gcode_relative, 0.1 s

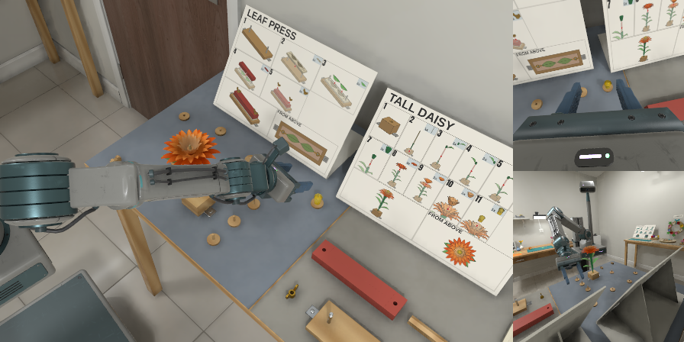R 687 -349 940, 79 -1 -61, -2 -100 0, 58. Camera 174 -798 1793, 41 47 -78, 76 -65 0

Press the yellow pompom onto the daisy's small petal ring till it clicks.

G91 G1 X9.4 Y-6.8 Z-17.6 A-0.1 B-0.1 C0.6 S57.6
